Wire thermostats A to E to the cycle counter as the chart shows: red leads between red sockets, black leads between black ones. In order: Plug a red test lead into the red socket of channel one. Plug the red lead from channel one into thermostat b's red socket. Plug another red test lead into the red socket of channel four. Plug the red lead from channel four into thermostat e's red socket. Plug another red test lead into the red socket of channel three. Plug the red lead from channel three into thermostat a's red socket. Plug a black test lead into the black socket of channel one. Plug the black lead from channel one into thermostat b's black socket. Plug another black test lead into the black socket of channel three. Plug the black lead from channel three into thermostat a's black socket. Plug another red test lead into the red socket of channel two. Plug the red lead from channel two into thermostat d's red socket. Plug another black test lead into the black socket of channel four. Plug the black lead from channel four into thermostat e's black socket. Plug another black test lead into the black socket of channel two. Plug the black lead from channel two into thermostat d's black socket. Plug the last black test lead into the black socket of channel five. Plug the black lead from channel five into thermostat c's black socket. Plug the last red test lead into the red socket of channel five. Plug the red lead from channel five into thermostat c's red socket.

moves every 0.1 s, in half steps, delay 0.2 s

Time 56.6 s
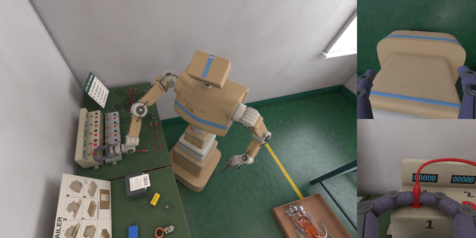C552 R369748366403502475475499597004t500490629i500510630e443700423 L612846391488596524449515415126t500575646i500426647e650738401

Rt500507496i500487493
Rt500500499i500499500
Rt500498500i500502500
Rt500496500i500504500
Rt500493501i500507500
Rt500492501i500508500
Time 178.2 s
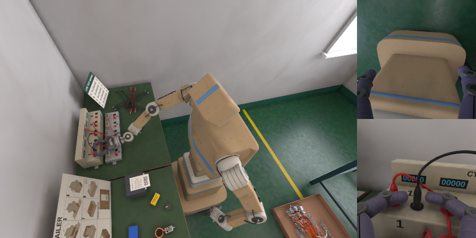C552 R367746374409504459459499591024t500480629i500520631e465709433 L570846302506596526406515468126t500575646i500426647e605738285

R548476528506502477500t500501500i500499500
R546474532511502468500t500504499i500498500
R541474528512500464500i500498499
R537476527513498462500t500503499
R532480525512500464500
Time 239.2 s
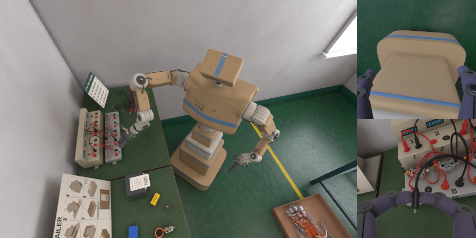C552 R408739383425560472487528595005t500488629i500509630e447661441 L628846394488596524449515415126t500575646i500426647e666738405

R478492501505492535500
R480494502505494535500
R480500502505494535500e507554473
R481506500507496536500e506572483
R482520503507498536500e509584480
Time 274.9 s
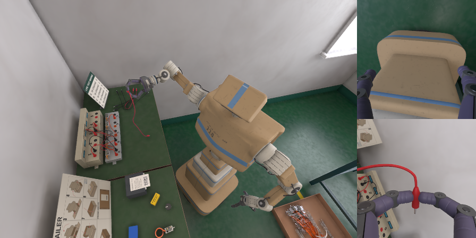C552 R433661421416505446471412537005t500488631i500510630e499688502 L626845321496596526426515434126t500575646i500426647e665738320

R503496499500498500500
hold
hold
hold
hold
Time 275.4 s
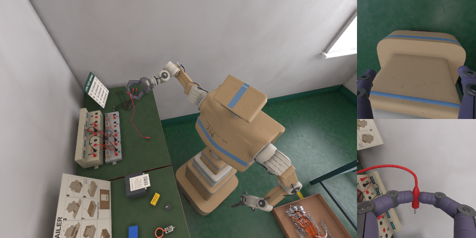C552 R433662420417505445470412537005t500488631i500510630e503685504 L625846321496596526426515434126t500575646i500426647e665739320

hold
R500498500
hold
hold
hold
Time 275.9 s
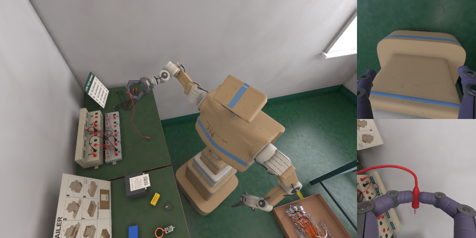C552 R433662421417505445470412537005t500488631i500510630e504685504 L626846321496596526426515434126t500575646i500426647e665738320

hold
hold
hold
R486484491493502496500
R466472480485506489500
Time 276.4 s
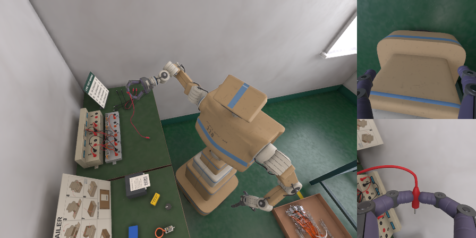C552 R433662421417505445470412537005t500488631i500510630e504685504 L625846321496596526426515434126t500575646i500426647e665738320

R444480467478508484500
R427498459472510482500
R421524457470510482500
R425548458472510482500
R432568463473510485500
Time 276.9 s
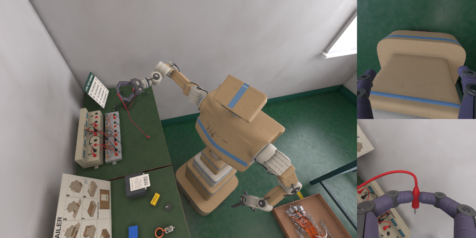C552 R419660413414506449463425554005t500488631i500510630e492679498 L625846321496596526426515434126t500575646i500426647e665738320

R442578470477508488500
R447586474478508491500
R453588476478508491500
R454592479480508491500
R457592477482506492500
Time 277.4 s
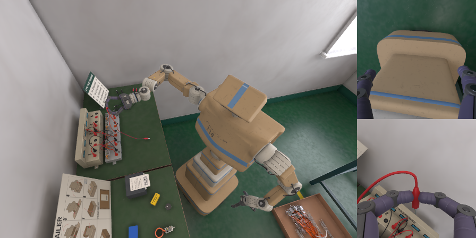C552 R401680404411507455459445573005t500488631i500510630e484680491 L625846321496596526426515434126t500575646i500426647e665738320

R457592477482506492500
R457590477479508493500e461528447
R453590476479508493500
R450586473477508492500
R445578469476508490500
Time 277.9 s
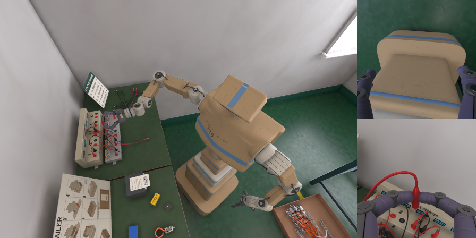C552 R388706398409507459460463584005t500488631i500510630e475686481 L625845321496596526426515434126t500575646i500426647e665738320

R438566465472508491500
R429558460468510489500e478562408
R427550459468510489500t500516488i500477484e490572404
R450558473476508490500e504572419
R477566488484506492500e513564435
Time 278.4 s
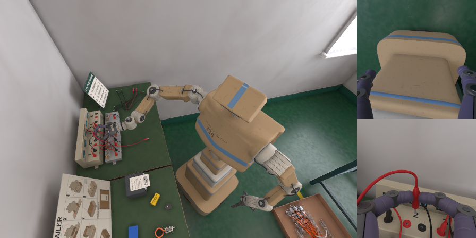C552 R370726389407505465464489593005t500488631i500510630e466699460 L625846321496596526426515434126t500575646i500426647e665738320

R492556497e516552453
R500540500e514538469
R502520501
hold
hold
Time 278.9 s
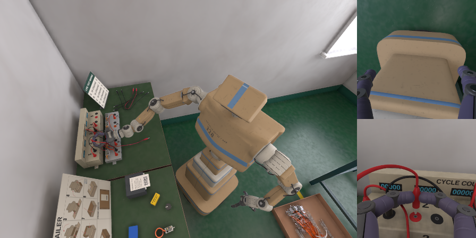C552 R365741386406506467467500594004t500490629i500510630e469714445 L625846321496596526426515434126t500575646i500426647e665738320

hold
R502498501496500505500
R500502500496500507500
R500504500498500506500
R500504500
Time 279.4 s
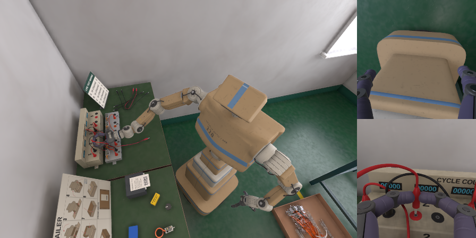C552 R365741386406504467467500595004t500490629i500510630e470716443 L625846321496596526426515434126t500575646i500426647e665738320

R498502499e507514485
R498504499e508516484
R502504501e506512487
R504504501
hold
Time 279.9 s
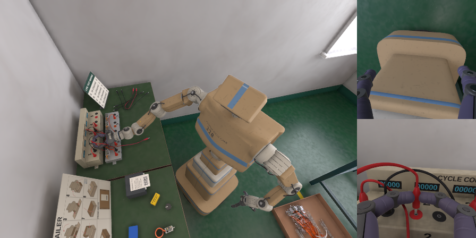C552 R364743386405502467467500595004t500490629i500510630e471719439 L626846321496596526426515434126t500575646i500426647e665738320

hold
hold
R504506501
R504514501
R504516501
R502516501
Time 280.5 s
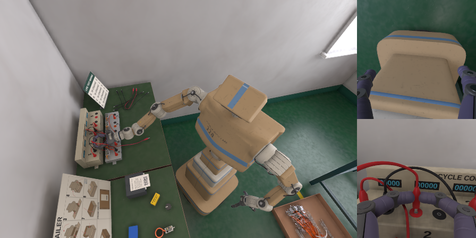C552 R364744386405502467467500595004t500490629i500510630e472720438 L625846321496596526426515434126t500575646i500426647e665738320

R502518501
R504520501e513518479
R504522501e513518479
R502520501e509514480
R502520501e508510482
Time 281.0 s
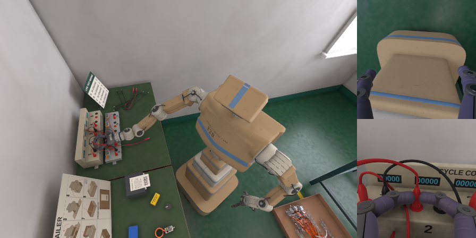C552 R364746386405502468468500595004t500490629i500510630e473722435 L626846321496596526426515434126t500575646i500426647e665738320

hold
hold
hold
R504506501
R504494501
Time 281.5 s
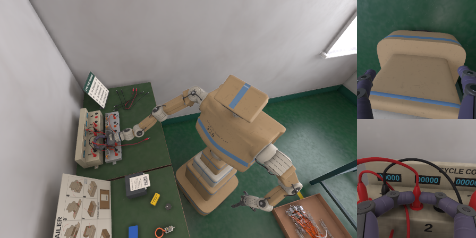C552 R364747386405502468468500595004t500490629i500510630e474722434 L626846321496596526426515434126t500575646i500426647e665738320

R502492501
hold
hold
Rt500513492i500479486
Rt500505496i500490493
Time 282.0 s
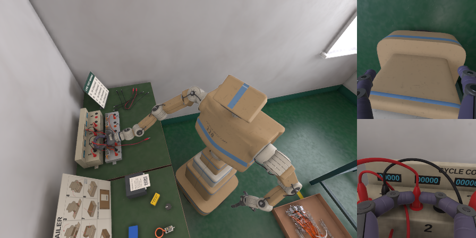C552 R364747386405503468468500595004t500490629i500510630e473723437 L625846321496596526426515434126t500575646i500426647e665738320

Rt500495501i500503499
Rt500491502i500508500
Rt500491502i500509501
R504496501t500492501i500508502
Rt500494501i500503501
hold
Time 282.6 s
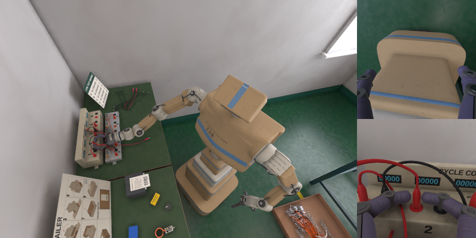C552 R364746386405503468468500595016t500483630i500516630e474722437 L625846321496596526426515434126t500575646i500426647e665738320

Rt500496501i500499500
hold
R512494502t500497501
R529488508
R546474519502502494500
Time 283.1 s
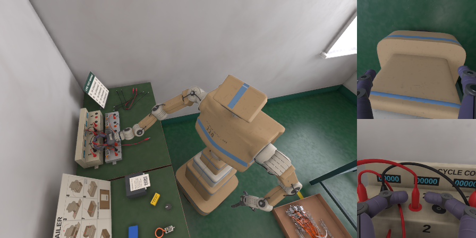C552 R364746386406502467467500594023t500479630i500519631e474723437 L625846321496596526426515434126t500575646i500426647e665738320

R561458525504500487500t500501500
R559450519506500481500
R542450512508500477500t500502500
R523458508507498479500t500502500
R511468504507498485500t500502500e498482520
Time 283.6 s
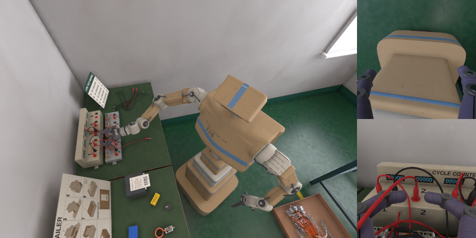C552 R377738390406514468468500595024t500478631i500519631e474719458 L626846321496596526426515434126t500575646i500426647e665738320

R506480502505500491500e500496506
R504490501
hold
hold
hold
